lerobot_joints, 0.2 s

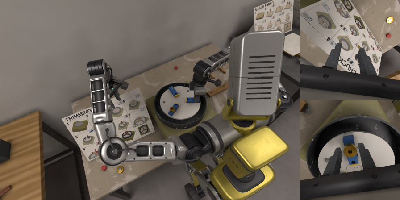R joints 103 13 -77 113 -72 99 -139, 291 9 182, 1 0 -100, -88 47 -1, 37. L joints 156 63 -128 85 -65 115 -125, 372 417 323, 0 0 -100, -60 80 0, 37. Torso joints 235. Base. Camera -108 385 895, 57 -16 -80, -42 -90 -12
{"right_j1.pos": 102.9, "right_j2.pos": 13.2, "right_j3.pos": -77.0, "right_j4.pos": 113.4, "right_j5.pos": -72.2, "right_j6.pos": 99.3, "right_j7.pos": -138.6, "right_grip.pos": 34, "left_j1.pos": 156.4, "left_j2.pos": 62.9, "left_j3.pos": -128.3, "left_j4.pos": 85.1, "left_j5.pos": -64.8, "left_j6.pos": 115.1, "left_j7.pos": -125.1, "left_grip.pos": 34, "t1.pos": 235.1, "forward.pos": 0.0, "left.pos": 0.0, "turn_left.pos": 0.0}

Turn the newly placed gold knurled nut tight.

{"right_j1.pos": 102.6, "right_j2.pos": 13.0, "right_j3.pos": -76.8, "right_j4.pos": 113.3, "right_j5.pos": -72.2, "right_j6.pos": 99.8, "right_j7.pos": -141.4, "right_grip.pos": 34, "left_j1.pos": 156.3, "left_j2.pos": 62.9, "left_j3.pos": -128.3, "left_j4.pos": 85.1, "left_j5.pos": -64.8, "left_j6.pos": 115.1, "left_j7.pos": -125.1, "left_grip.pos": 34, "t1.pos": 235.1, "forward.pos": 0.0, "left.pos": 0.0, "turn_left.pos": 0.0}
